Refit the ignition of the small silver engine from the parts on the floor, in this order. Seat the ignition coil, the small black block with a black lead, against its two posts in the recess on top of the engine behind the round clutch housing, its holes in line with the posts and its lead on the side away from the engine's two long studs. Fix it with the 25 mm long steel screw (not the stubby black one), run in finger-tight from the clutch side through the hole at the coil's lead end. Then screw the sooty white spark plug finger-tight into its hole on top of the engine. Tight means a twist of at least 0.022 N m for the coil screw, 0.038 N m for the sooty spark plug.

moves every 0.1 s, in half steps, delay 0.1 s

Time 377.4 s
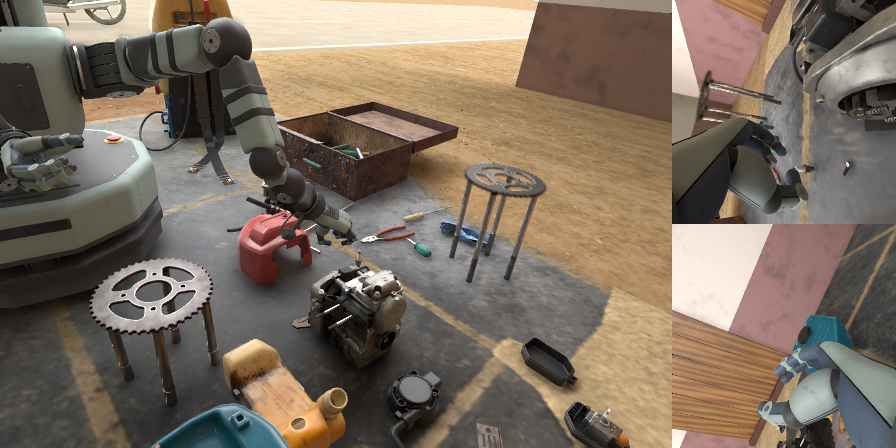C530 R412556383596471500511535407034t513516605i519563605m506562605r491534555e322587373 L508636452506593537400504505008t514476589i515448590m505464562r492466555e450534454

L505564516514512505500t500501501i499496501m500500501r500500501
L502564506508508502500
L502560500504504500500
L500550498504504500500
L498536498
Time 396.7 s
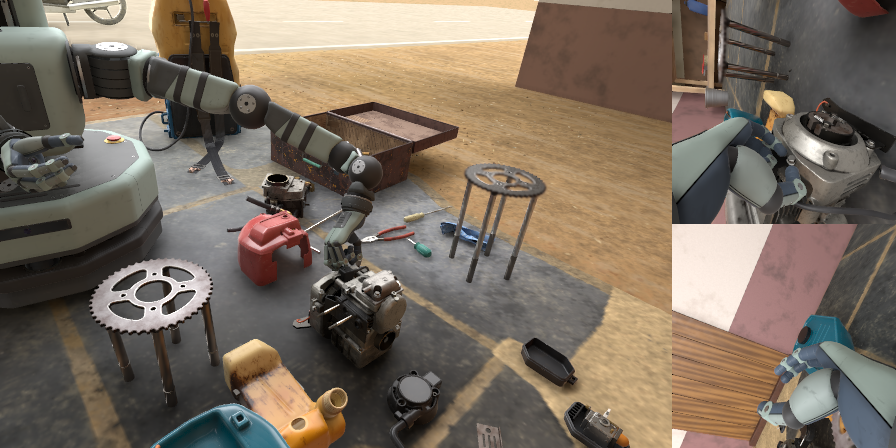C530 R412556383596471500511535407034t513516605i519563605m506562605r491534555e322587373 L513629424532589469579492561008t515475590i515446592m505463562r492466555e457562475

L496500504492498500500
L496502504490496499500
L498502502490496499500
L498502502494496500500
L498500502496498500500
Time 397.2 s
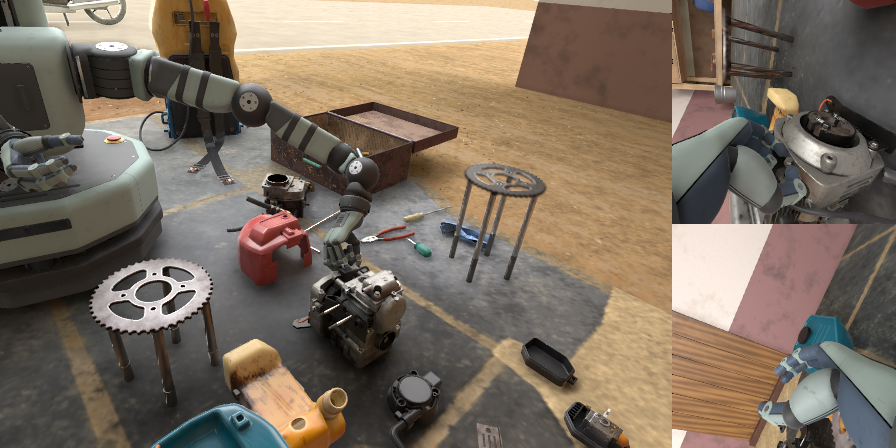C530 R412556383596471500511535407034t513516605i519563605m506562605r491534555e322587373 L512630424534587463577497563008t515475590i515446591m505463562r492466555e457562478

hold
hold
Lt500499500i500501500
Lt499495500i500505500
hold
hold
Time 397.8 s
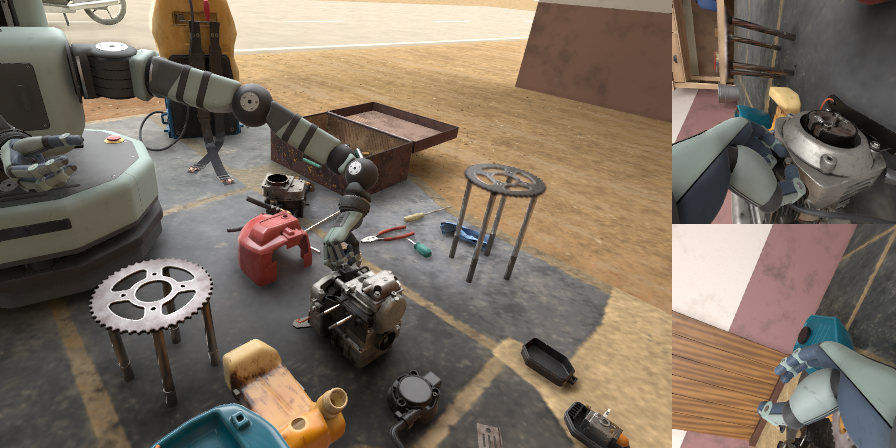C530 R412556383596471500511535407034t513516605i519563605m506562605r491534555e322587373 L512630424534586462577498564003t514472591i515449591m505463562r492466555e457562479

Li500504501
Lt500498500i500504501
Lt501502499i500500501
Lt501500499i500501499m500500499
Lt501497497i501503497m500500497r500500498
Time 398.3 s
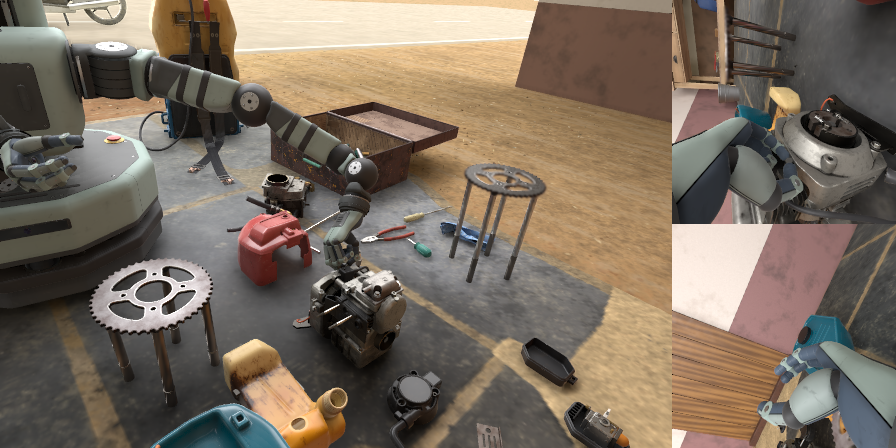C530 R412556383596471500511535407034t513516605i519563605m506562605r491534555e322587373 L512630424534586462577498564002t515472590i515452592m506463562r492466555e457562479

Lt501495497i501505497
Lm500500497r500500497
Lt500497500i500502500m500500497
Lt500498500r500500498
Li500501500m500500497r500500498
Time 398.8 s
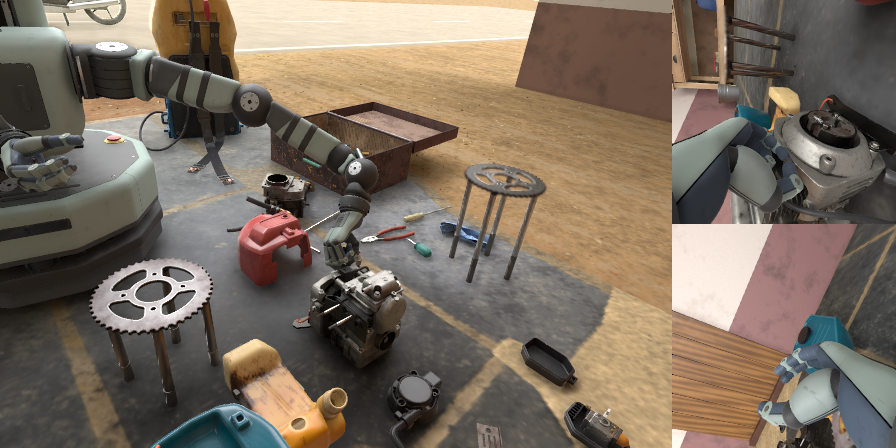C530 R412556383596471500511535407034t513516605i519563605m506562605r491534555e322587373 L512630424534586462577498564000t515470589i516453590m506463558r492466552e457562479

Li500502500
Lt500497499r500499498
Li500503499
hold
hold
Lt501496499
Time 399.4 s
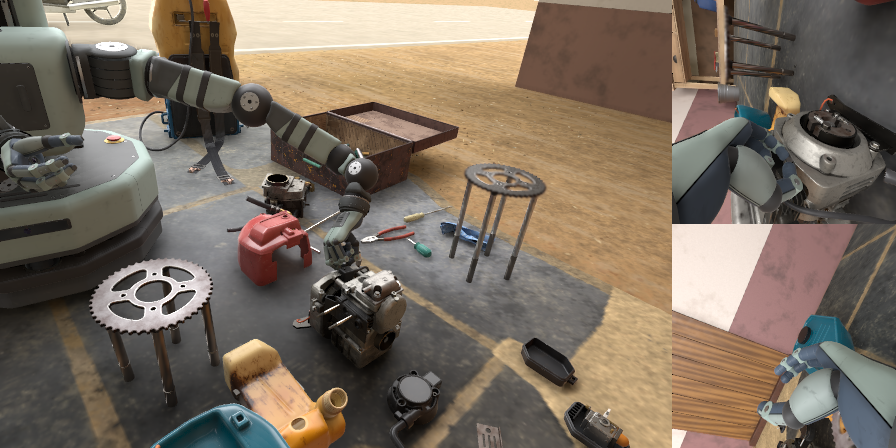C530 R412556383596471500511535407034t513516605i519563605m506562605r491534555e322587373 L512630424534586462577498564000t514470590i516453591m506463555r492465549e457562479

Lm500500501
Lr500500501
hold
hold
L496498500504500498500
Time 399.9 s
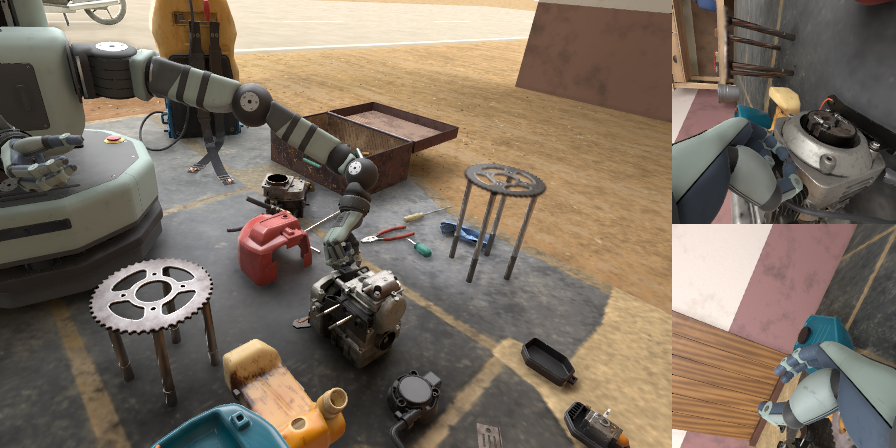C530 R412556383596471500511535407034t513516605i519563605m506562605r491534555e322587373 L512630424534586462577498564000t515470590i516453591m506463556r492465550e457562479

L496496500506500498500
L498494500506500500500
L498494500506500500500t501496498i501504499m500500499r500500499
L498494500t500498499i500502499
hold
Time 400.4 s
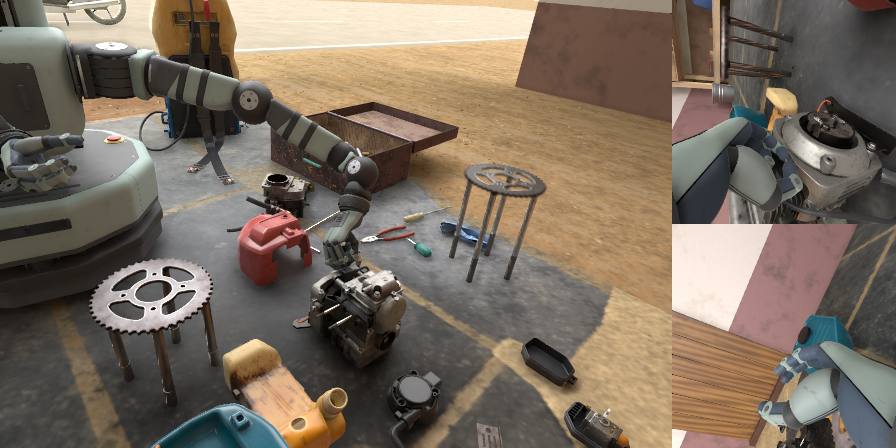C530 R412556383596471500511535407034t513516605i519563605m506562605r491534555e322587373 L512629424534588467577494564000t515470590i516453591m506463556r492465550e457560477

L500496502
Lm500500501
hold
L498498500502500500500
L498498500510504503500
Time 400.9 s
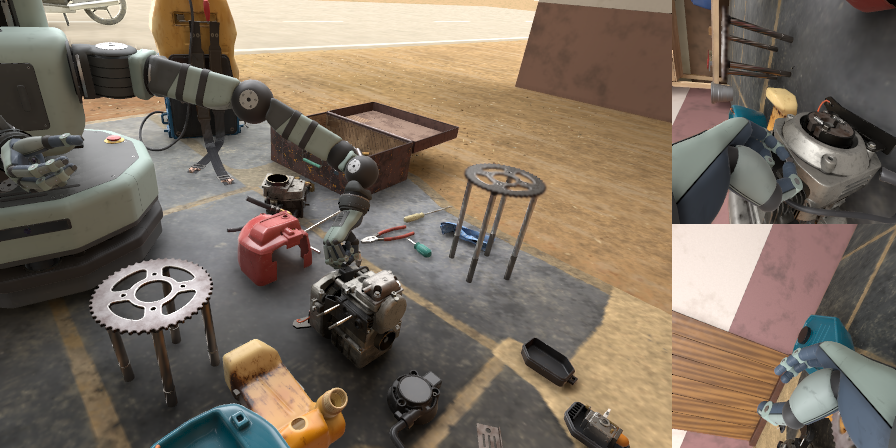C530 R412556383596471500511535407034t513516605i519563605m506562605r491534555e322587373 L512629425534588467577494564000t515470590i515453591m506463556r492465549e457560477

L498496498516506507500
L498498498512504507500
L498498498504502502500
hold
hold
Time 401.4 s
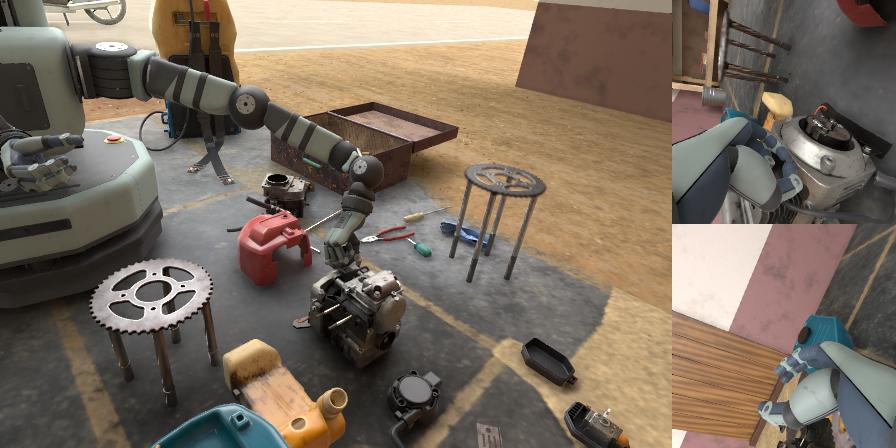C530 R412556383596471500511535407034t513516605i519563605m506562605r491534555e322587373 L512629424530592473579492561000t514470590i515453591m506463556r492465549e456562474

hold
L498498498
L498498496
hold
L500496498
hold
